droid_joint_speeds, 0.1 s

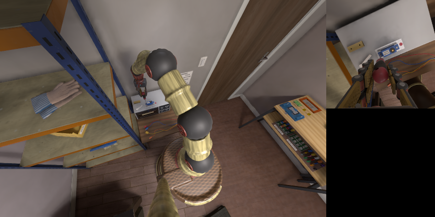R joints -14 29 29 76 -1 46 36, 659 161 202, -1 -1 -100, -35 -94 1, 29. Torso joints 440. Base. Camera 42 174 1003, 46 -15 -88, -30 -95 0

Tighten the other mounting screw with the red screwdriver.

[-0.01, 0.01, 0.00, -0.01, -0.06, 0.01, 2.05, 0.85, 0.000, 0.000, 0.000, 0.00]
